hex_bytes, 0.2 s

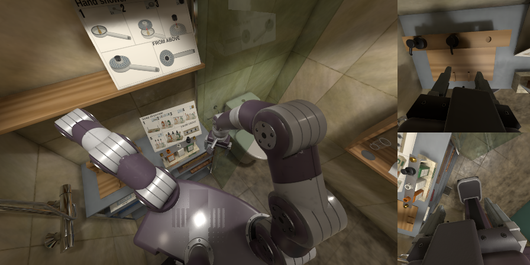R 91 609 325, 0 100 0, 94 0 -34, 94. L -541 760 368, -10 99 7, 95 7 31, 58. Base. Camera 963, 0 81 58, 100 0 0

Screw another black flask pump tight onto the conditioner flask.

8008008008008008000008FA7558B980F8283F0618800800800
